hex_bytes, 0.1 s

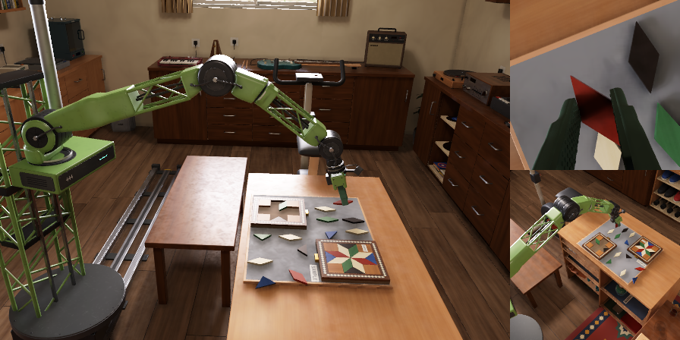R 356 776 1402, 32 95 -4, -14 1 -99, 30. Base. Camera 831, 1 42 91, 100 -2 0

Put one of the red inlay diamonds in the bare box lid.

70A87A79E7C67F58D6C1C800800800
